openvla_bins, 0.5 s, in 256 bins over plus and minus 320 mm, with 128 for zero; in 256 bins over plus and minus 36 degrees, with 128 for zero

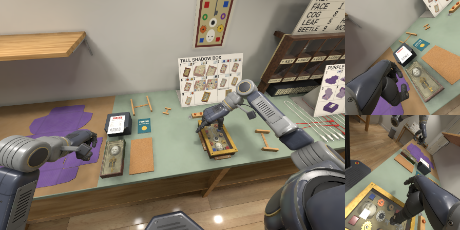R 174 70 643, -6 71 70, -98 10 -18, 71, tips 15 -12 123, 15 105 124, 6 44 74, -10 39 67, -21 39 60. L -309 139 519, 0 68 73, 2 73 -68, 9, tips 18 -30 107, 18 -64 108, 7 -44 74, -10 -40 66, -22 -39 59. Base. Camera 619, 0 -68 -74

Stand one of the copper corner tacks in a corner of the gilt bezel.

126 121 135 127 159 159 86 128 138 128 128 118 128 128 128 128 128 128 128 128 128 128 128 128 128 128 128 128 24 128 128 128 128 128 128 128 128 128 128 128 128 128 128 128 128 128 128
